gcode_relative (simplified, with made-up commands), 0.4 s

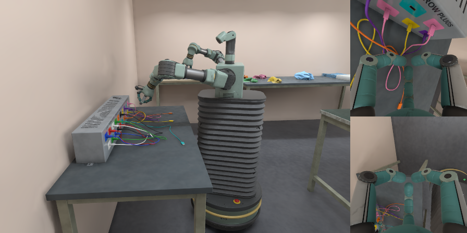R 423 -412 267, 36 -13 -93, -87 31 -38, 13, tips 0 -14 132, 12 7 132, -13 8 133. L 618 143 125, 59 -17 -79, 76 -23 61, 12, tips 0 14 133, 12 -7 132, -12 -7 132. Base. Camera 11 1543 487, 24 -92 -30, -97 -24 -2

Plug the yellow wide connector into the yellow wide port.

T1 G91 G1 X0.0 Y0.0 Z0.0 A0.0 B0.0 C0.0 S12.7
T2 G91 G1 X-31.8 Y5.5 Z-4.5 A0.0 B0.7 C-16.7 S13.0
